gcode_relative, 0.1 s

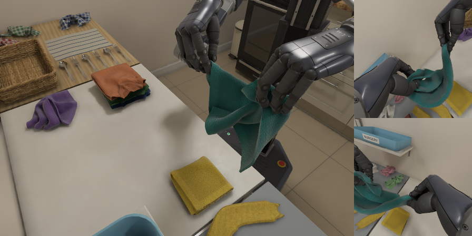R 545 -17 1145, 20 44 -88, 98 -16 14, 0, tips 17 39 125, 22 51 126, 4 45 125, -13 47 121, -28 49 110. L 571 131 1157, 25 -20 -95, -77 55 -32, 0, tips 22 -42 123, 23 -59 127, 8 -56 126, -13 -48 122, -27 -50 109. Base. Camera 905 205 1415, -53 -46 -71, -65 76 0

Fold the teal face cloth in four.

T1 G91 G1 X4.4 Y-13.1 Z6.7 A-3.7 B-1.1 C-1.5 S0.0
T2 G91 G1 X2.3 Y-7.6 Z-4.8 A-0.1 B0.6 C-1.5 S0.0
